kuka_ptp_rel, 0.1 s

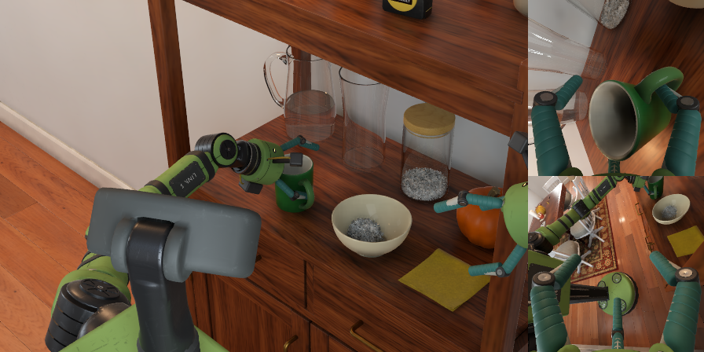R joints 96 37 -60 74 -47 90 -48, 494 -71 334, -14 81 -57, 98 18 1, 102. L joints 59 49 -41 51 -93 43 -63, 722 448 65, 82 -20 -54, -47 -78 -43, 102. Torso joints 630. Camera -323 -576 1080, 55 61 -57, 72 -69 -4

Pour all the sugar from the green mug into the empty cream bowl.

R: PTP_REL {A1 0.00, A2 0.08, A3 0.03, A4 0.12, A5 0.03, A6 -0.02, A7 0.05}
L: PTP_REL {A1 -0.26, A2 0.41, A3 0.01, A4 0.70, A5 -0.04, A6 -0.02, A7 0.42}
